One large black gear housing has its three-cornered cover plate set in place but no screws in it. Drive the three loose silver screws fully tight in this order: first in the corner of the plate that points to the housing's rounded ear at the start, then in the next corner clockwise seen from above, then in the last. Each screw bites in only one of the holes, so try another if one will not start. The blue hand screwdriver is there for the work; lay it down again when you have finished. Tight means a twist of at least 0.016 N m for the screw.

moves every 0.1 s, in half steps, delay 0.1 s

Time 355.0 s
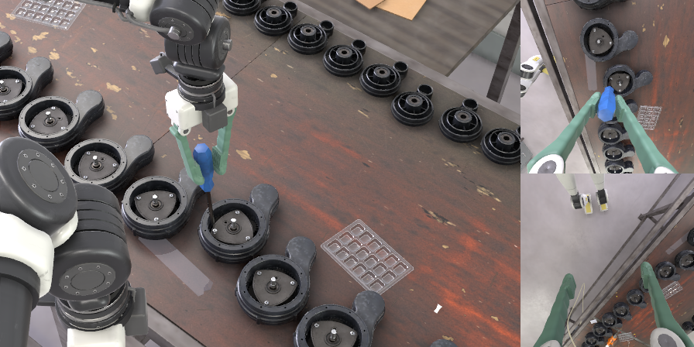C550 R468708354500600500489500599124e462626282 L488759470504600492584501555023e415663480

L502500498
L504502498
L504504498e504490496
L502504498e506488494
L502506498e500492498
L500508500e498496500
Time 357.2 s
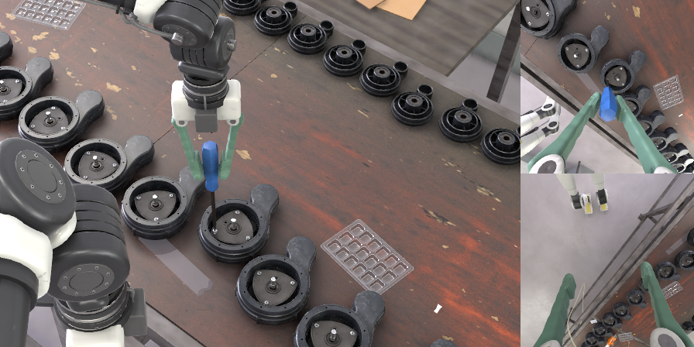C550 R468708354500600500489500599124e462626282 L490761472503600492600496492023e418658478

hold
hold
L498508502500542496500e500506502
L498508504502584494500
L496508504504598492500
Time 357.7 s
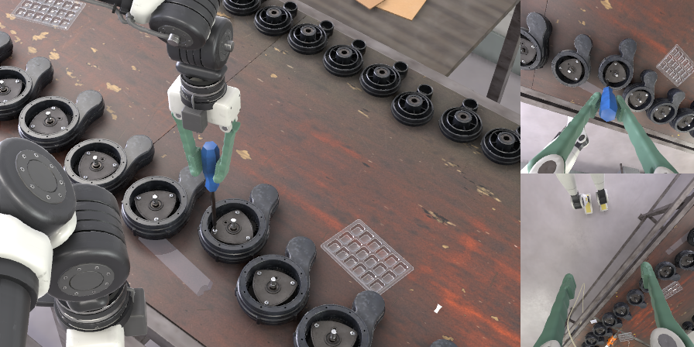C550 R468708354500600500489500599124e462626282 L489761472504600492588493452023e417657478

L496508502504598492500
L496508502504598492500
L498508504504598492500
L498508506504598492500e506492494
L500508506504598492500
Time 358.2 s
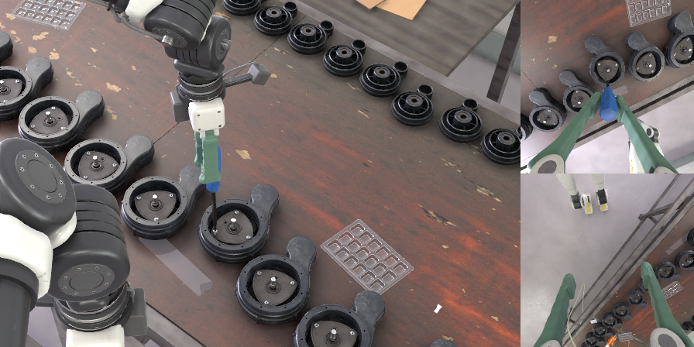C550 R468708354500600500489500599124e462626282 L488761473504600492505492400023e418651475

L500508506504598492500
L502508506506600492500
L502508504506602492500
L504508504506602492500
L504508504506602492500
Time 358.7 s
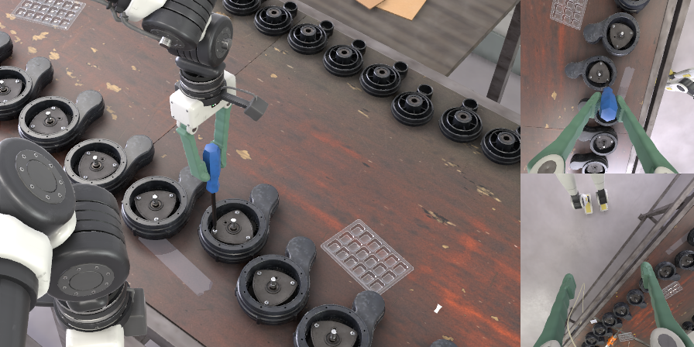C550 R468708354500600500489500599124e462626282 L489761474504600492421498438023e420645471

L504508504506602492500e515486483
L506508502506604492500
L506504502504590492500
L502496502502550496500
L500490502500500500500
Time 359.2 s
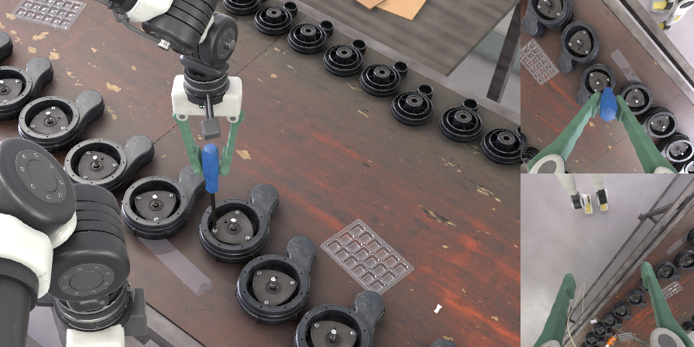C550 R468708354500600500489500599124e462626282 L490761475503600492401504513023e424641466

L498492500498444504500
L494496498496408508500
L494500498496398508500
L496500498496400508500e485524523
L496500498496400508500
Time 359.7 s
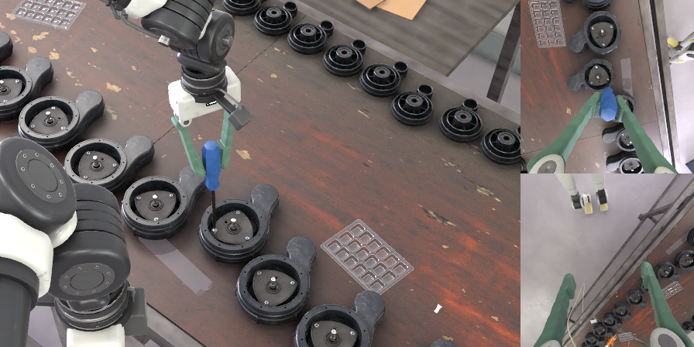C550 R468708354500600500489500599124e462626282 L489760475504600492415499448023e421643469

L496500496496400508500
L498500494496400508500
L500498494496402508500
L500498496496404508500
L500500496496404508500e497524512
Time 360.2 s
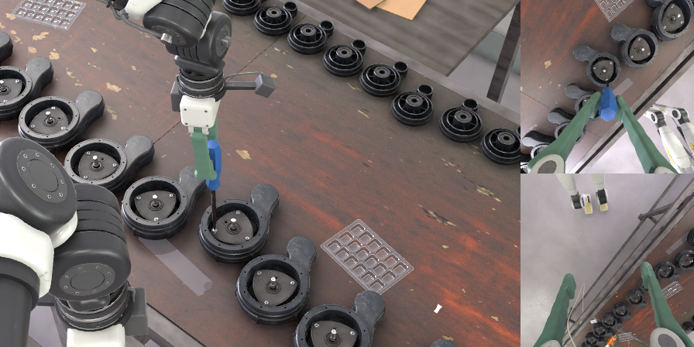C550 R468708354500600500489500599124e462626282 L489759473504600492493492401023e418649474

L500500496496402508500
L502500496496402508500
L502500496496404508500
L504500498496404508500
L504498498496404508500
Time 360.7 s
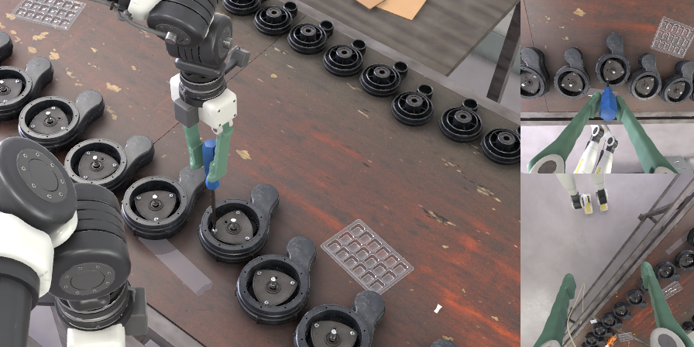C550 R468708354500600500489500599124e462626282 L489760472504600492582493443023e417655477

L504498498496404508500e502520506
L504500498496404508500
L504502502496404508500
L506500502496404508500
L504498502496402508500
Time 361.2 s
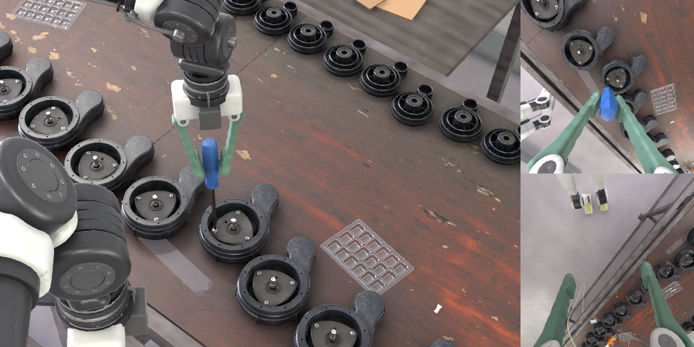C550 R468708354500600500489500599124e462626282 L490760472503600492595499531023e418659478

L504498502496402508500
L504500502496404508500e502516504
L502500504496404508500
L502502506496404508500
L500500504496404508500
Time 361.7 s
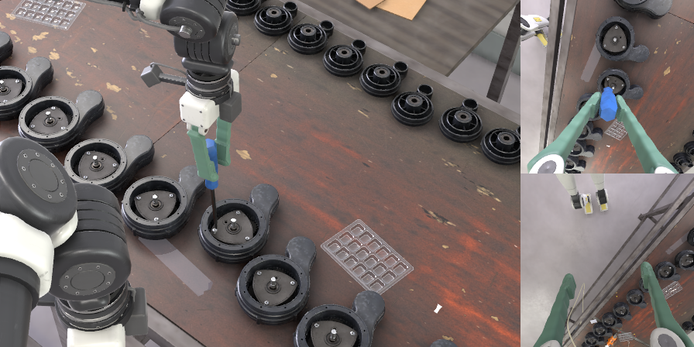C550 R468708354500600500489500599124e462626282 L491759473504600492540506591023e418662479

L500500504496404508500e500516504
L500500504496404508500
L498500504496402508500
L496500504496402508500
L496500504496404508500
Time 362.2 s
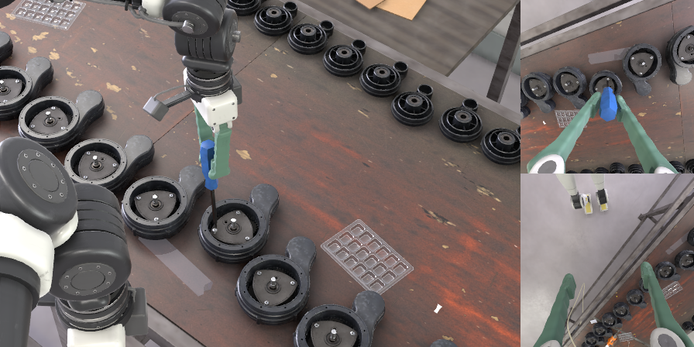C550 R468708354500600500489500599124e462626282 L491760474504600492450509586023e418665480

L498500504498426508500e500514504
L500500502498466504500
L498500500500492502500
hold
L500500498500500500500
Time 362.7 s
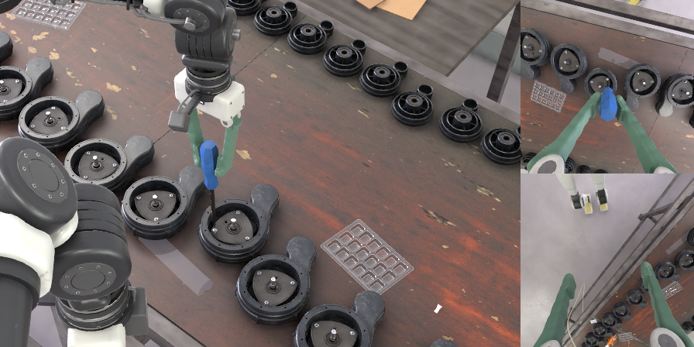C550 R469708355500600500489500599124e462626282 L491760475503600492418507557023e418668480

L500500500
L500500500
L502502500
Le500488498
L500502498
L500504498
